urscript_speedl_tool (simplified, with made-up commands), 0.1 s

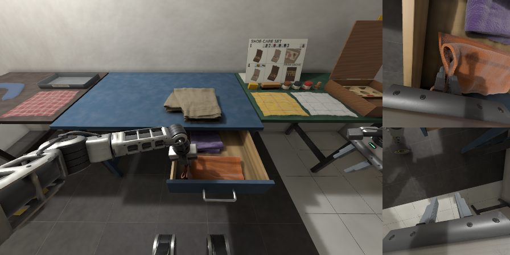R 512 383 217, 0 100 9, 0 -9 100, 40. L -16 539 296, 16 99 0, 99 -16 0, 7. Base. Head 0 45. Camera 1245, 0 71 71, 100 0 0

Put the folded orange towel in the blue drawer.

right: speedl(in_tool([0.000, 0.000, 0.000, 0.00, 0.00, 0.00]), a=5)
right: rq_move(163)
left: speedl(in_tool([0.005, -0.017, 0.018, 0.02, 0.00, 0.00]), a=5)
left: rq_move(245)
set_base([0.000, 0.000, 0.00])
set_head([0.00, 0.00])
